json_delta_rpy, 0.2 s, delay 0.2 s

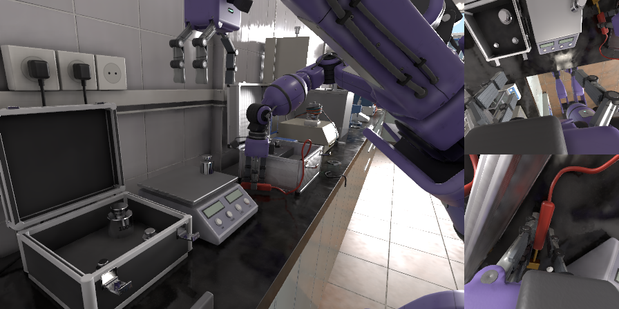R 567 -129 38, 1 0 -100, -43 90 0, 23. L 515 215 382, 0 0 -100, 0 -100 0, 128. Camera 179 680 390, 50 -83 -27, -85 -52 4

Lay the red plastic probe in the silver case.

{"right": {"position": {"x": 0.2, "y": -0.2, "z": 45.5}, "rotation": {"roll": 0.1, "pitch": -0.1, "yaw": 0.3}, "grip": 0.10}}
